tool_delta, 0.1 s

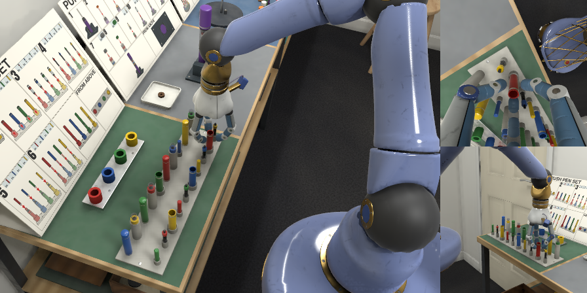R 31 731 678, 0 100 0, 21 0 -98, 27, tips 0 -21 147, 18 11 146, -19 11 146. Base. Camera 801, 6 75 66, 100 -7 0

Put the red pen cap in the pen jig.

R500500501500500500495t500504500i497499500m503498500
